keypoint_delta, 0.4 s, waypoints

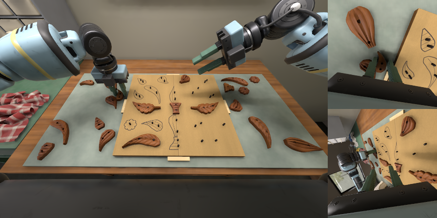R 115 212 321, -81 58 -2, 58 81 3, 36. L -191 349 331, 0 100 0, 100 0 3, 30. Base. Head 0 55. Camera 382, 0 82 57, 100 0 0

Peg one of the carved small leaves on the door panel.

R500500500 L500500500489500500511500500 B500500500
